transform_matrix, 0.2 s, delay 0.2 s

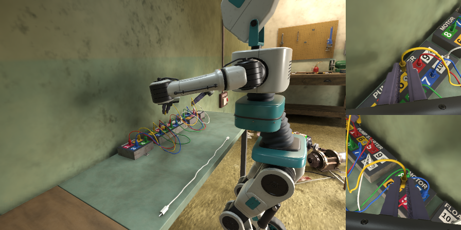R 548 -277 153, 60 50 -62, 64 -76 1, 13. L 604 6 153, 54 -44 -71, -64 -77 -1, 13. Base. Camera -111 942 450, 55 -79 -27, -83 -56 -7
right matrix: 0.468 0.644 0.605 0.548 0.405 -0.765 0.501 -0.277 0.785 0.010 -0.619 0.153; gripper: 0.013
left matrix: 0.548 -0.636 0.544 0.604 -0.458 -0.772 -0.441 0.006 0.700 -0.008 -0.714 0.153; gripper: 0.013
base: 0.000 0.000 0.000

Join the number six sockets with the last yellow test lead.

right matrix: 0.467 0.641 0.609 0.553 0.390 -0.768 0.508 -0.268 0.793 0.000 -0.609 0.110; gripper: 0.000
left matrix: 0.542 -0.636 0.549 0.609 -0.446 -0.772 -0.454 0.007 0.712 0.002 -0.702 0.109; gripper: 0.000
